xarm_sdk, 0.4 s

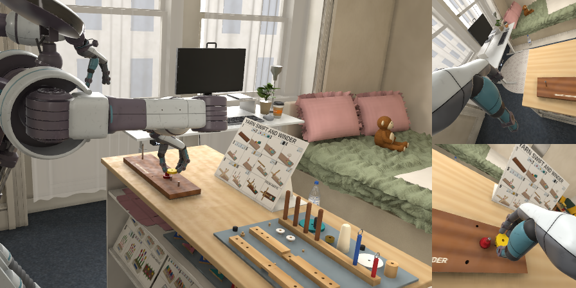R 640 197 85, 0 -1 -100, 95 -30 0, 35, tips 21 28 153, 34 83 155, 9 84 155. L 453 576 382, 0 0 -100, -82 -57 0, 119, tips 21 14 152, 30 -130 154, 6 -130 154. Base. Camera -233 -1396 755, 54 79 -29, 84 -54 7
right.set_servo_cartesian([640.2, 196.7, 84.5, 179.8, 0.3, 72.5])
right.set_gripper_position(252)
right.move_thumb(21.3, 27.9, 153.1)
right.move_index(34.2, 82.9, 154.7)
right.move_middle(9.4, 84.2, 154.5)
left.set_servo_cartesian([453.3, 576.2, 382.4, 179.9, -0.1, -55.3])
left.set_gripper_position(850)
left.move_thumb(21.5, 13.7, 151.9)
left.move_index(29.9, -129.7, 153.6)
left.move_middle(5.8, -130.2, 154.5)
base.move(0.0, 0.0, 0.0)

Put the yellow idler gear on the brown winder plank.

right.set_servo_cartesian([639.8, 198.9, 73.9, 179.8, 0.0, 72.5])
right.set_gripper_position(145)
right.move_thumb(22.0, 34.4, 152.0)
right.move_index(33.7, 79.7, 154.0)
right.move_middle(9.3, 82.4, 153.9)
left.set_servo_cartesian([453.5, 576.0, 382.1, 179.9, -0.1, -55.4])
base.move(0.0, -0.1, 0.0)
